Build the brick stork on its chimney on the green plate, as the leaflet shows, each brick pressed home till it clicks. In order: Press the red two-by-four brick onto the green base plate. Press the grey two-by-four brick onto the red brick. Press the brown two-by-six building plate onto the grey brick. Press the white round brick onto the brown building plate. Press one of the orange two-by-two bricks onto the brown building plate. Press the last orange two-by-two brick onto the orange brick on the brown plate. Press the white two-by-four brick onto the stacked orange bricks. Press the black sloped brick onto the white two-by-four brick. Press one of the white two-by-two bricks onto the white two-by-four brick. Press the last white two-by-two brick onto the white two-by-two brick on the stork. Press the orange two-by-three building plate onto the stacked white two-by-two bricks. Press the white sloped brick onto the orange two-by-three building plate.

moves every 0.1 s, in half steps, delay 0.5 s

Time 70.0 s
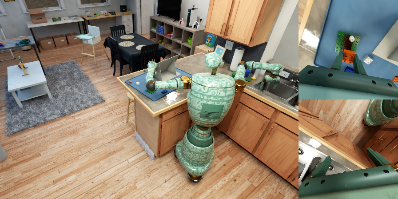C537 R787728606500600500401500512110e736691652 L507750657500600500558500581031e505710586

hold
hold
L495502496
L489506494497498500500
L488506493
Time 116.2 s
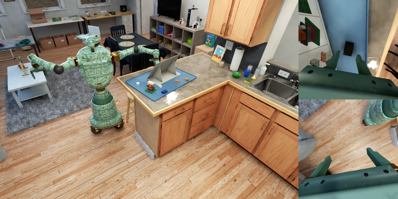C537 R217728651500600500595500530110e283691630 L522758763500600500462500593050e458705796

L504536500498498501500
L503540501
L501536502
L501524502500500500500
L500512500
Le500506500
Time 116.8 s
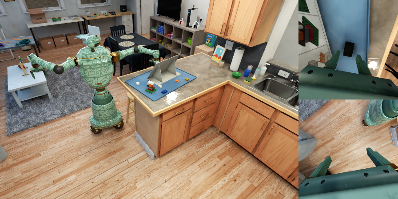C537 R217728651500600500595500530110e283691630 L522763763500600500462500592050e458707795

hold
hold
L501498502500500500460
L501498502500500500460
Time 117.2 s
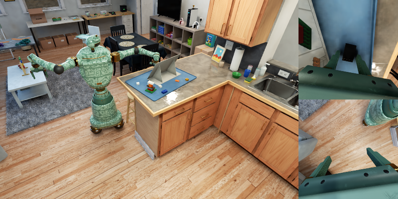C537 R217728651500600500595500530110e283691630 L523769763499600500462500592050e459709795

L500500500500500500462
hold
L500496500
L498482501
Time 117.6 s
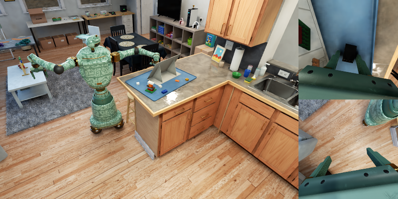C537 R217728651500600500595500530110e283691630 L523769763499600500462500592050e459709795

L496464497
L482444483500494500500e496484505
L467432463500486500500e494484506
L445436441500470500500e494488506
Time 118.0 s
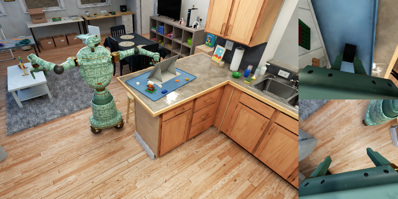C537 R217728651500600500595500530110e283691630 L523768763499600500462500592031e459709795

L431448422501454502500e500496500
L427458410501442502500e510506490
L430464404498434501500e522512477
L438468397498432501500e532510462
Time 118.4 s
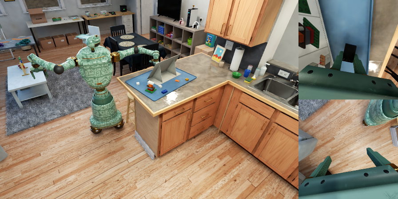C537 R217728651500600500595500530110e283692630 L519758759500600500457500590031e458706796

L446468391498432501500e542510448
L455470386499430503500e551508430
L463468384498430501500e554504414
L469470383500432500500
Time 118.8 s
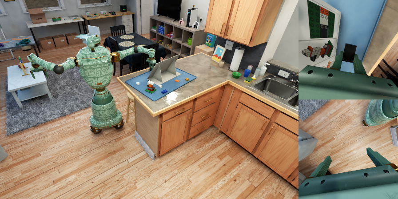C537 R217728651500600500595500530110e283691630 L505748741500600500425500566031e459706795

L478470383500434500500
L488474381500432500500
L499476380500432500500
L513478380498432501500
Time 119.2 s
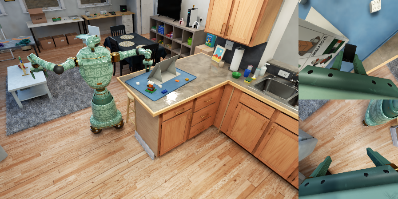C537 R217728651500600500595500530110e283692630 L495741717500600500402500521031e469708780

L526482379497432499500e511480381
L539488383499434498500e498470383
L549492389499438498500e488462384
L551502405499448498500
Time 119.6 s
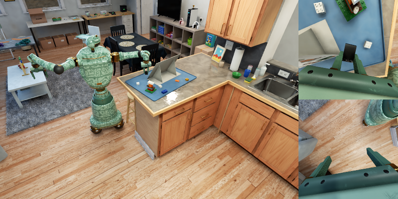C537 R217728651500600500595500530110e283691630 L492736691499600501404500471031e478706756

L544510422498464496500
L529522453498482496500
L515528478499494498500
L509522495
